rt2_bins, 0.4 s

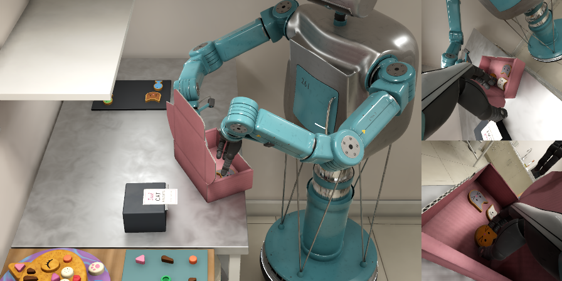R 547 -44 899, 12 -3 -99, 22 98 0, 48, tips 15 13 124, 21 77 125, 4 76 125. L 573 148 1047, 29 -3 -96, 51 85 13, 62, tips 15 -9 124, 21 -85 125, 4 -85 126. Base. Camera 1224 1133 2015, -42 -68 -60, -85 52 0

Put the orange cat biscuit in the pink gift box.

0 128 129 129 128 128 128 114 128 120 129 128 134 128 128 133 129 128 128 128 128 128 128 89 128 128 128 128 128 128 128 128 128 128 128 128
